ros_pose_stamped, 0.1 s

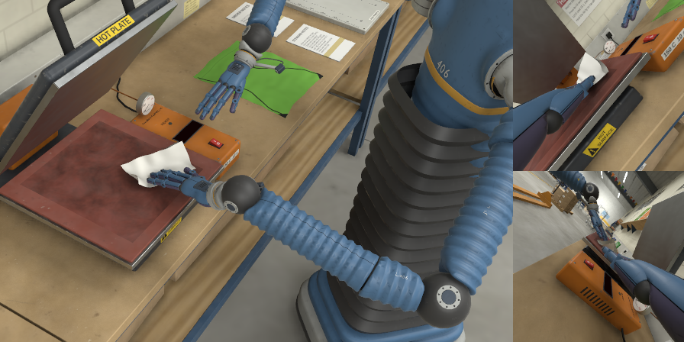R 598 -229 941, 23 22 -95, 69 65 31, 31, tips 62 120 84, 27 161 111, 4 173 117, -18 163 112. L 778 113 923, 17 -20 -96, -55 79 -26, 32, tips 62 -120 84, 27 -161 111, 4 -172 117, -18 -163 112. Camera 1073 1242 2157, -27 -68 -68, -95 28 11
right_pose: {position: {x: 0.5981, y: -0.2293, z: 0.9413}, orientation: {x: 0.391, y: 0.907, z: 0.146, w: 0.062}}
right_gripper: {position: 0.0312}
right_thumb: {thumb_x: 0.0617, thumb_y: 0.1204, thumb_z: 0.0838}
right_index: {index_x: 0.0274, index_y: 0.1607, index_z: 0.1112}
right_middle: {middle_x: 0.0039, middle_y: 0.1725, middle_z: 0.1170}
right_ring: {ring_x: -0.0182, ring_y: 0.1631, ring_z: 0.1124}
left_pose: {position: {x: 0.7782, y: 0.1125, z: 0.9230}, orientation: {x: -0.296, y: 0.946, z: -0.124, w: 0.049}}
left_gripper: {position: 0.0315}
left_thumb: {thumb_x: 0.0619, thumb_y: -0.1200, thumb_z: 0.0837}
left_index: {index_x: 0.0274, index_y: -0.1614, index_z: 0.1109}
left_middle: {middle_x: 0.0036, middle_y: -0.1717, middle_z: 0.1175}
left_ring: {ring_x: -0.0181, ring_y: -0.1630, ring_z: 0.1125}

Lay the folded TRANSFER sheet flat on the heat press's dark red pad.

right_pose: {position: {x: 0.5982, y: -0.2285, z: 0.9411}, orientation: {x: 0.390, y: 0.907, z: 0.146, w: 0.062}}
right_gripper: {position: 0.0311}
right_thumb: {thumb_x: 0.0620, thumb_y: 0.1200, thumb_z: 0.0839}
right_middle: {middle_x: 0.0038, middle_y: 0.1725, middle_z: 0.1171}
left_pose: {position: {x: 0.7710, y: 0.1057, z: 0.9223}, orientation: {x: -0.324, y: 0.938, z: -0.115, w: 0.053}}
left_gripper: {position: 0.0282}
left_thumb: {thumb_x: 0.0621, thumb_y: -0.1199, thumb_z: 0.0837}
left_index: {index_x: 0.0274, index_y: -0.1619, index_z: 0.1102}
left_middle: {middle_x: 0.0030, middle_y: -0.1658, middle_z: 0.1233}
left_ring: {ring_x: -0.0181, ring_y: -0.1625, ring_z: 0.1124}
